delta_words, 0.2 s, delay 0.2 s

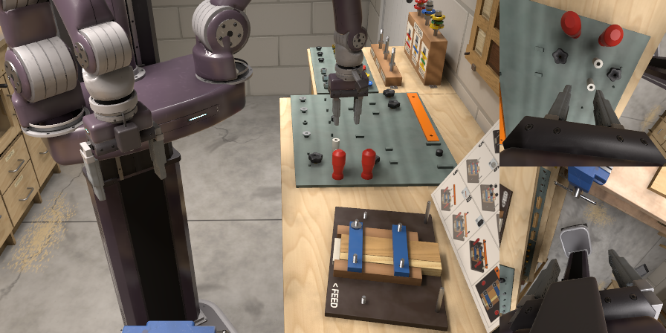R -218 468 700, 0 100 0, -85 0 -53, 94. L 228 647 1220, 1 100 -1, -100 1 -1, 43. Base. Camera 1630, -2 54 84, 100 4 0

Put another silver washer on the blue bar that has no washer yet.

R right 0 tipaway 0 L left 18 down 12 away 103 tipaway 1 cw 1 B500500500
